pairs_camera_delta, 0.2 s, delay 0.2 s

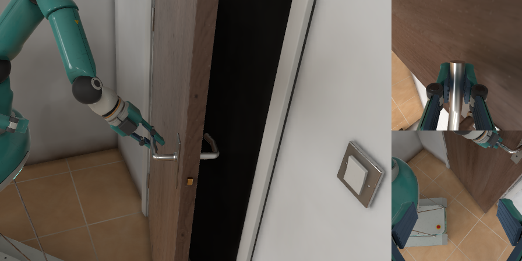R -364 -26 888, 24 8 97, 91 32 -26, 96. L -105 32 1236, 64 56 53, 72 -67 -17, 14. Camera 1779, 8 -79 -61

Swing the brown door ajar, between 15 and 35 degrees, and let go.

R: position x=+0 y=+0 z=+0 rotation rx=+0.0 ry=+0.1 rz=+0.0 | L: position x=-60 y=-14 z=-10 rotation rx=+8.8 ry=+4.0 rz=+4.8 grip=-14
